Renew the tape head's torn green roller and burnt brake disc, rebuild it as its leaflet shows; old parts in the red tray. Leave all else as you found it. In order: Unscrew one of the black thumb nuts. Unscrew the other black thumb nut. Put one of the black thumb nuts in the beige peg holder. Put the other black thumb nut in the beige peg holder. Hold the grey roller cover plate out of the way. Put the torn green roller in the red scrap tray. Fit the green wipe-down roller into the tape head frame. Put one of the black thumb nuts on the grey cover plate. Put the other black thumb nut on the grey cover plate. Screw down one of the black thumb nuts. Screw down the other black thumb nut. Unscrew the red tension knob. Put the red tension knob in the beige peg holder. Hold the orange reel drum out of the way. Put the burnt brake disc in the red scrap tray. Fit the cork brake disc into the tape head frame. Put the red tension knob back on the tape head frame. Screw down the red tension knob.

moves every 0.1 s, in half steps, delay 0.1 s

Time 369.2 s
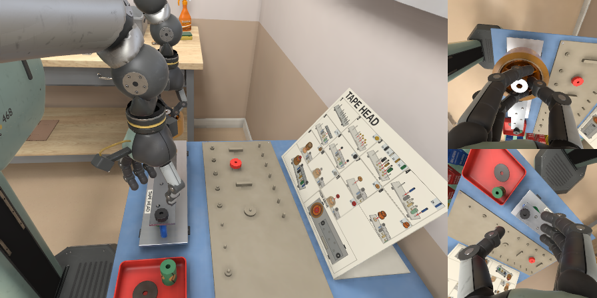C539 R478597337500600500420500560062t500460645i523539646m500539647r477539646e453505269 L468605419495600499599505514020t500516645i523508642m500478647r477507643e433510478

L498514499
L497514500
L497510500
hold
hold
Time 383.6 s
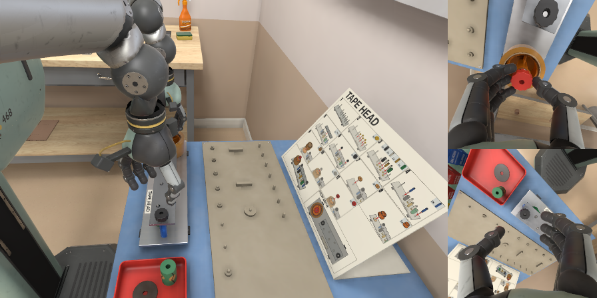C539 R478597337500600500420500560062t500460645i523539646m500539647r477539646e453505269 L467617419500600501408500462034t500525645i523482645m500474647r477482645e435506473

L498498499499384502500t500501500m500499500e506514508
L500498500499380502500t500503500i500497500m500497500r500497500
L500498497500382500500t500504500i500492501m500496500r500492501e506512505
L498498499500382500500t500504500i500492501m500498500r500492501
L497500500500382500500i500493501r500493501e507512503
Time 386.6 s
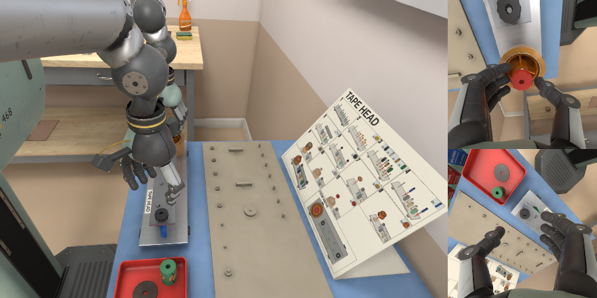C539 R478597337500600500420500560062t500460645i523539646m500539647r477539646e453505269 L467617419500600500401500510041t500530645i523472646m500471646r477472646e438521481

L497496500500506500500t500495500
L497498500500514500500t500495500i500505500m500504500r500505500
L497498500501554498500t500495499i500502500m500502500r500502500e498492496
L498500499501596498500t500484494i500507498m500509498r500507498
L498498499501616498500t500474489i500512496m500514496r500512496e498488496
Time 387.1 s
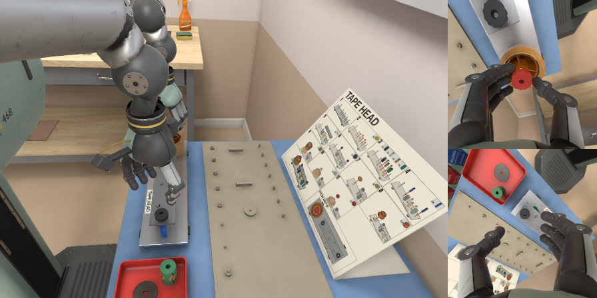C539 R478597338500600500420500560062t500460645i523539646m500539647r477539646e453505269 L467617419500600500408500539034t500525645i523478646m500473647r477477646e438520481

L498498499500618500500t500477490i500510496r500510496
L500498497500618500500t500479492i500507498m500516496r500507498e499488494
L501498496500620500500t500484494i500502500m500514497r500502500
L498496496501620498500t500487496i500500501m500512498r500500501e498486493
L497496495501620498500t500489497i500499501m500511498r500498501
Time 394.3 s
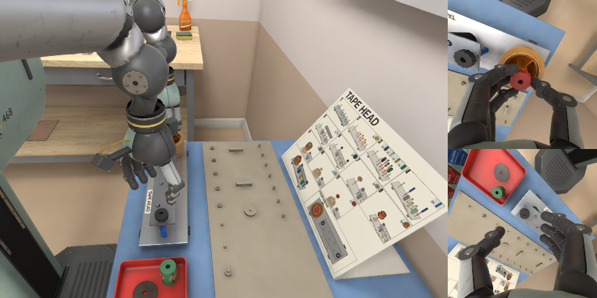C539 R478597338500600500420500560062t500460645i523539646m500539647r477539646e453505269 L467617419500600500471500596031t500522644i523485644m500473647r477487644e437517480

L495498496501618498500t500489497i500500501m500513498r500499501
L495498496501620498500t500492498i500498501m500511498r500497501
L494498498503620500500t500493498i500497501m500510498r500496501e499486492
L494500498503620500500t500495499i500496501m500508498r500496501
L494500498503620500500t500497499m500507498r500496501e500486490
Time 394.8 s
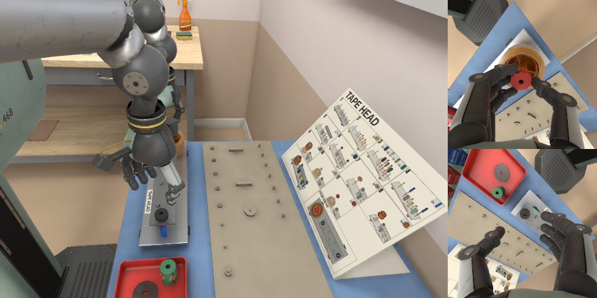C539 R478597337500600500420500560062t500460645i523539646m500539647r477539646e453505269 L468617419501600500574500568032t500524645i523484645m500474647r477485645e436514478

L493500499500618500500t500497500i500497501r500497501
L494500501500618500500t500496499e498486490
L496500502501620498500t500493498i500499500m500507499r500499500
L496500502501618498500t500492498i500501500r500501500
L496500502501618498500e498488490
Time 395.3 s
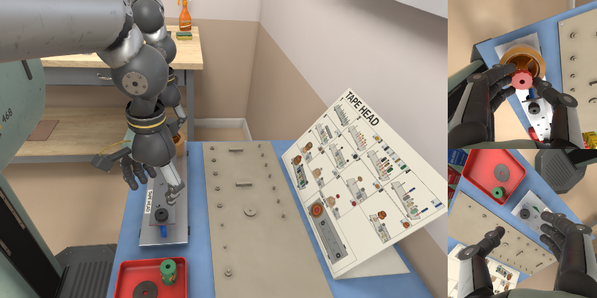C539 R478597337500600500420500560062t500460645i523539646m500539647r477539646e453505269 L468617418500600500593500464033t500525645i523480646m500475647r477482646e436510476

L496500502501618498500
L496500502501618498500m500507498
L497500503503618500500t500494498e504506501
L497500503503618500500i500499500m500506499r500499500
L497500503500620500500t500495499
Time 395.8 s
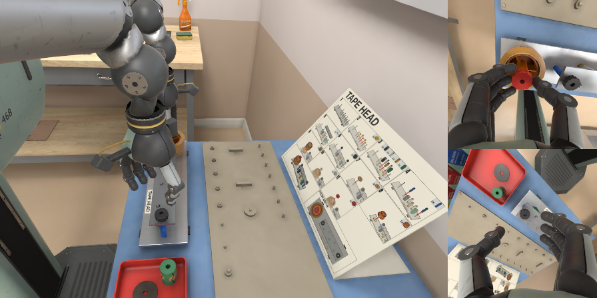C539 R478597337500600500420500560062t500460645i523539646m500539647r477539646e453505269 L467617418500600501510500401032t500525645i523482646m500475647r477483646e435508474

L497500503500620500500
L499500502501618498500t500493498m500507498
L497500500501620498500i500501500r500501500e499484489
L497500500500610500500
L499500502500570500500t500493498
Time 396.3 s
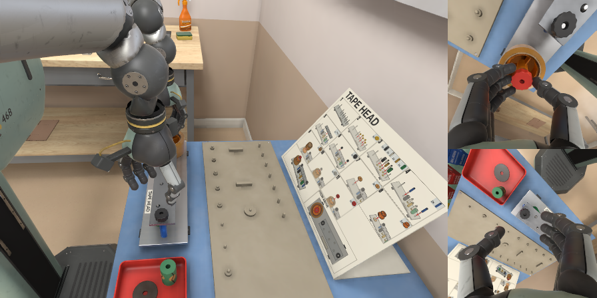C539 R478597337500600500420500560062t500460645i523539646m500539647r477539646e453505269 L467617419500600500415500447033t500525645i523481646m500475647r477482646e435506473

Lt500493498m500508498
hold
hold
Lt500497499m500504499
L498498499500490500500t500500501m500500501
L498498499500448500500t500501500i500499500m500499500r500499500
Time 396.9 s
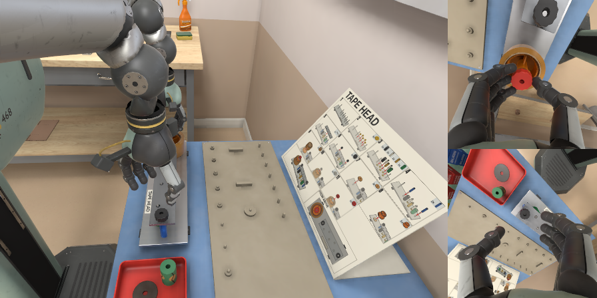C539 R478597337500600500420500560062t500460645i523539646m500539647r477539646e453505269 L467617419500600500407500464033t500525645i523482646m500474647r477483646e434505473

L499500502500404500500e503510505
L499500502500386500500t500501499i500498500m500499499r500498500
L497498500500380500500i500498500m500499500r500498500
L498498499498380499500t500504500i500494500m500495500r500494500e505514509
L498500499498380499500t500505500i500492501m500497500r500491501
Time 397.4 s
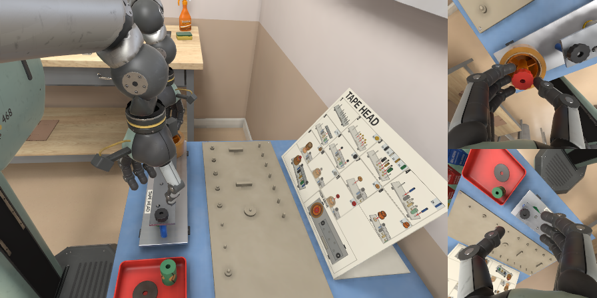C539 R478597337500600500420500560062t500460645i523539646m500539647r477539646e453505269 L467617419500600500472500404037t500528645i523480646m500473647r477481646e435508474

L497500500499380502500t500505500m500499500e505512507
L497498500499380502500t500502500i500495500
L497498500499382502500t500499500r500497500
L497498500499382502500m500501499e505512504
L500498500500382500500
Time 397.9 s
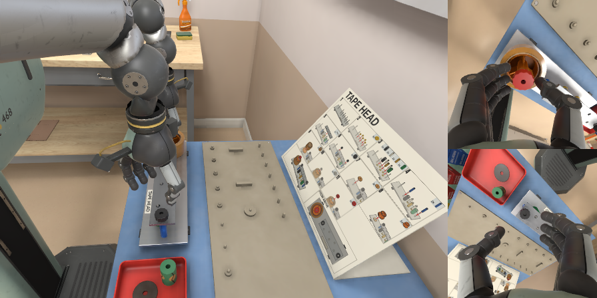C539 R478597337500600500420500560062t500460645i523539646m500539647r477539646e453505269 L467617419500600500574500433043t500531645i523472646m500471647r477472647e436512477

L498498499500380500500
L497500500499380502500e505514504
L497500500499382502500
L498498499500382500500
L497498500500380500500e506512502
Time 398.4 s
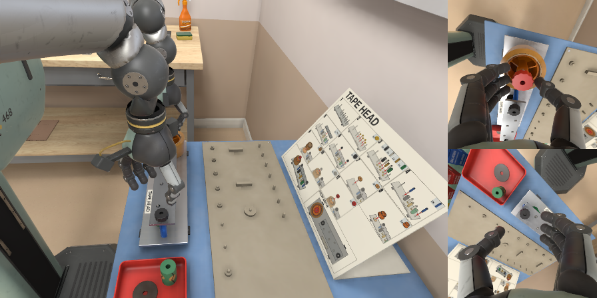C539 R478597337500600500420500560062t500460645i523539646m500539647r477539646e453505269 L467617419500600500593500537041t500530645i523471646m500472646r477472647e437515479

L497498500499380502500
L497498500499380502500e505512504
L497500500499382502500
L498500499499380502500e503512505
L497498500499380502500
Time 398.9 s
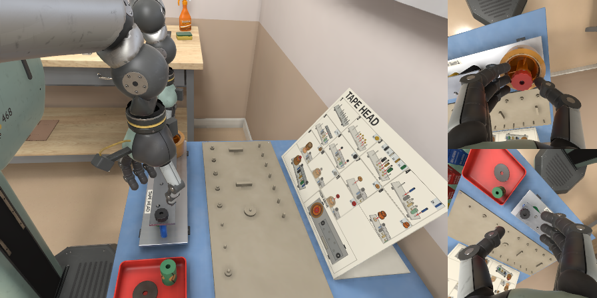C539 R478597337500600500420500560062t500460645i523539646m500539647r477539646e453505269 L467617419500600500508500600041t500530645i523471646m500472646r477471647e438518480

L497498500500380500500e504510501
L498498499500380500500
L498498499499382502500e504510501
L497500500499380502500
L497500500500388500500
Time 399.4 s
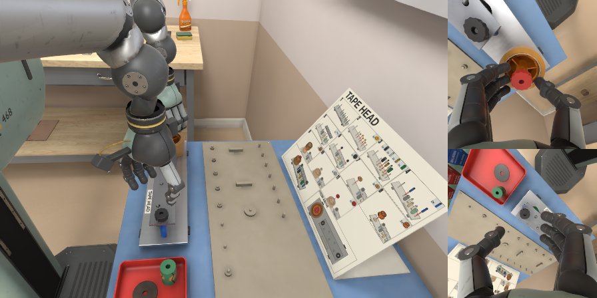C539 R478597337500600500420500560062t500460645i523539646m500539647r477539646e453505269 L467617419500600500420500560041t500530645i523471646m500472646r477471647e438521481

L499498502500432500500
L498498499500476500500
hold
hold
L497498500500502500500t500499500i500501500m500501500r500502500
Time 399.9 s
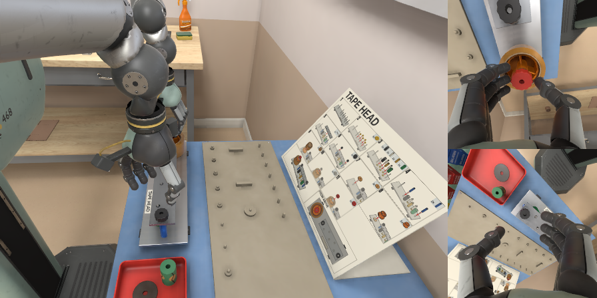C539 R478597337500600500420500560062t500460645i523539646m500539647r477539646e453505269 L467617418500600500401500510041t500530645i523471646m500472646r477471647e439523481

L499498502500504500500t500495500i500504500m500504500r500505500
L499498502500506500500
L497500500500514500500t500495500i500504500m500504500r500505500e498494499
L498500499500552500500t500496500i500504500m500499500
L498498499500596497500t500490497i500504499m500506499r500505499
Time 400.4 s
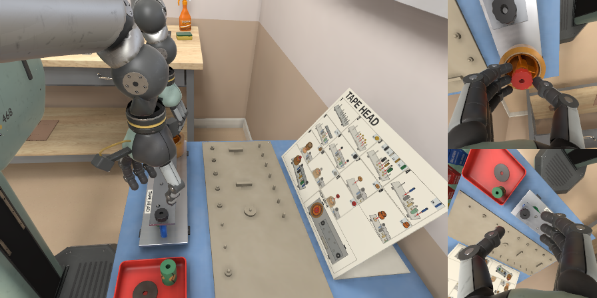C539 R478597337500600500420500560062t500460645i523539646m500539647r477539646e453505269 L467617419500600500402500521035t500526645i523475646m500474646r477477646e439522481

L497498500500616497500t500479492i500510497m500512497r500510497e497488495
L497498500501618498500t500472488i500512496m500517495r500513495
L500498497501618498500t500477490i500509497r500509497
L500498497500618500500t500479492i500506499m500520495r500505499e501490493
L498498496501620498500t500483494i500502500m500515497r500501501
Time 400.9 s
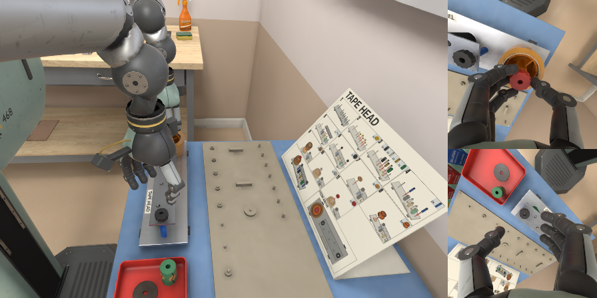C539 R478597338500600500420500560062t500460645i523539646m500539647r477539646e453505269 L467617419500600500471500596031t500522644i523485644m500472647r477487643e438520481

L497498495501620498500t500486495i500501500m500514497r500499501
L497498495503618500500t500489497i500499501m500512498r500498501e502488491
L494498495503618500500t500491497i500498501m500511498r500497501
L493498497501618498500t500493498i500497501m500510498r500496501e499486489
L493500497500620500500t500494498i500497501m500508498r500495501e499486492
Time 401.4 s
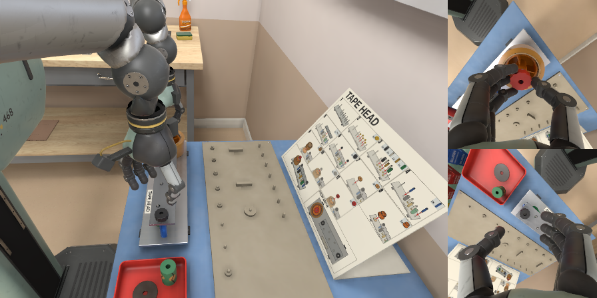C539 R478597338500600500420500560062t500460645i523539646m500539647r477539646e453505269 L468617419500600500573500569033t500524645i523484645m500473647r477485645e437517479

L493500499501620498500t500495499i500497501r500497501e499488492
L494500501501620498500
L494500501503618500500t500491498m500509498r500501500
L494500501503618500500t500490497i500501499e499486492
L494500501501620498500
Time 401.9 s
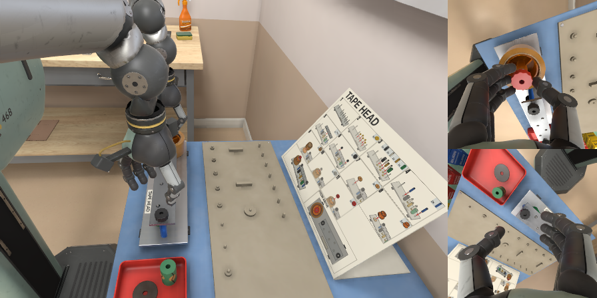C539 R478597337500600500420500560062t500460645i523539646m500539647r477539646e453505269 L468617418500600500597500476033t500525645i523481646m500474647r477482646e437514478

L495500503501620498500
L495500503502620501500t500491498i500499501e498486490
L495500503503618500500i500499501
L496500502501618498500
L497500503500620500500e498486493
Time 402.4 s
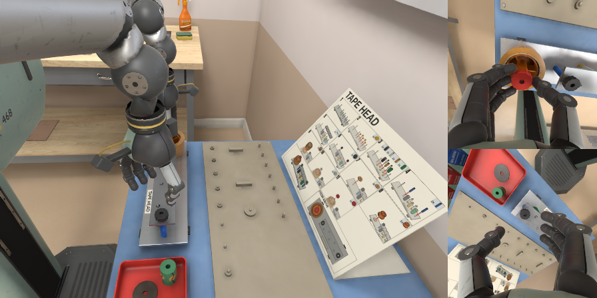C539 R478597337500600500420500560062t500460645i523539646m500539647r477539646e453505269 L467617418500600500521500402033t500525645i523481646m500474647r477483645e436510475

L497500503500618500500t500492498m500507499r500499500
L497500503501618498500t500493498i500499500
L497500503501618498500m500506499e498488490
L499500502501610498500t500494498m500507498r500499500
L499500502501570498500
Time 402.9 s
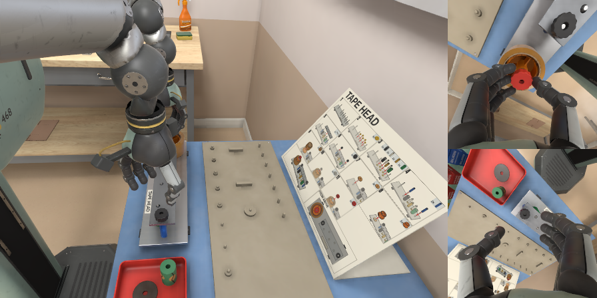C539 R478597337500600500420500560062t500460645i523539646m500539647r477539646e453505269 L467617418500600500416500446033t500525645i523480646m500474647r477482646e435506473

L499500502500526500500
Lt500492498m500508498
Lt500491497i500501500m500509498r500501500
Lt500492498m500507499
L499500502500498500500t500498500m500502500
L499500502500488500500t500501500i500499500m500499500r500499500
